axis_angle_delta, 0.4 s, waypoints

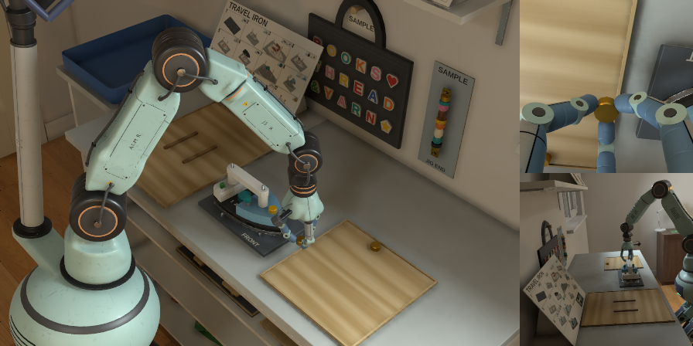R 350 -236 69, 1 -1 -100, 40 92 -1, 20, tips 0 -18 146, 16 9 146, -16 9 146. Base. Camera -560 -1107 1261, 52 58 -62, 75 -66 0

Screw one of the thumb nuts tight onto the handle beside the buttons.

position: 0.6 9.0 6.7; rotation: -0.02 -0.01 1.00 32.6; gripper: 0.5; thumb: 0.0 0.5 -0.2; index: -0.8 -0.4 -0.4; middle: 0.8 -0.4 -0.4
base: 0.0 0.0 0.0
